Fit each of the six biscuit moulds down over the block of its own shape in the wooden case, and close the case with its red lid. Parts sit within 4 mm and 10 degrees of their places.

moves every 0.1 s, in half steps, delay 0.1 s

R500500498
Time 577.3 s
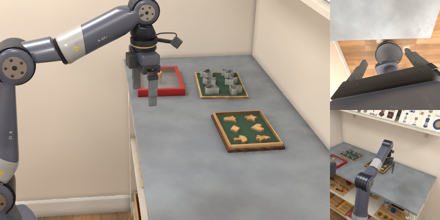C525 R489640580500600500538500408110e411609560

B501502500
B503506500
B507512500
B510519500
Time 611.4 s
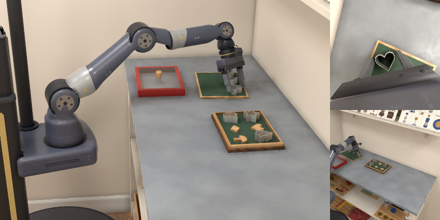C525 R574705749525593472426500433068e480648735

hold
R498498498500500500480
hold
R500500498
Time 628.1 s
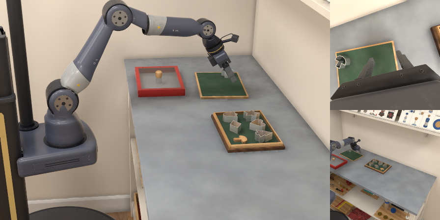C525 R570692751551586504509500400066e460623722

R510498622500540490500
R508498622501538492500
R508500620501532492500
R508506608499524494500
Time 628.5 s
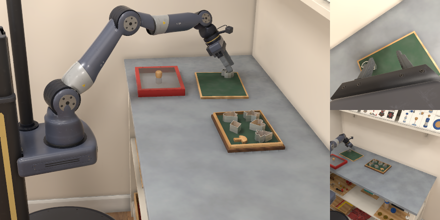C525 R571692779555582488480499402066e465633740

R506510586499516496500
R504518548
R501520516
R500512500
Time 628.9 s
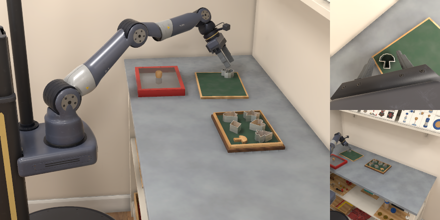C525 R572696795556581482471500404066e471650754

R500506498
R499502496
hold
hold
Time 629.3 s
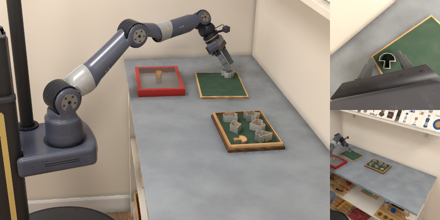C525 R572697795556581483471500404066e471650754

R500498498
hold
R500506498
R498520498502502498500
R498532498
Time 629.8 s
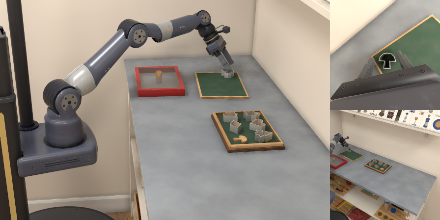C525 R572699795556581483471500404066e472650754

R500530498
R499524496
hold
R498502498
